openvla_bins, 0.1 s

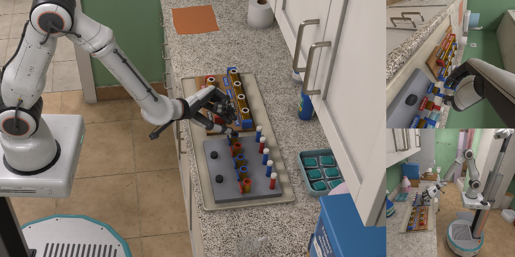R 113 -15 1775, 82 47 33, 12 -70 70, 30, tips 21 41 177, 33 92 177, 9 92 178, -14 57 94, -30 56 85. Camera 1352, 0 -71 -71

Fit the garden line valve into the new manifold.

128 128 128 128 128 128 56 128 128 128 128 128 128 128 128 128 128 128 128 128 128 128
